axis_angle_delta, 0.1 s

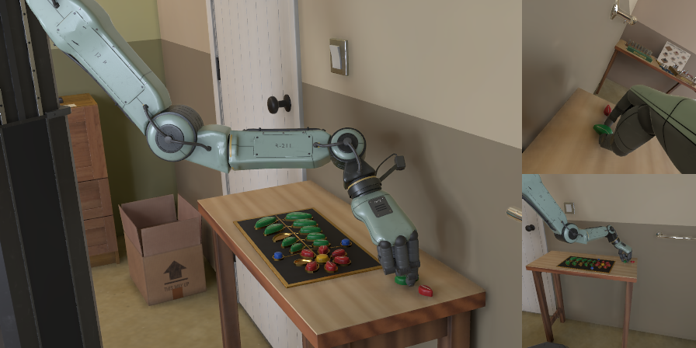R 706 266 19, 11 14 -98, 79 -61 0, 7, tips 19 37 149, 21 73 150, 8 53 87, -13 49 77. Base. Camera 1219 -773 575, -60 74 -29, 79 61 -7

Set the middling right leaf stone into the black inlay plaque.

position: 0.0 0.0 0.5; gripper: 0.0; thumb: 0.1 0.8 -0.2; index: 0.1 -0.8 -0.2; middle: 0.0 0.0 -0.4; ring: 0.0 0.0 -0.3
base: 0.0 0.0 0.0
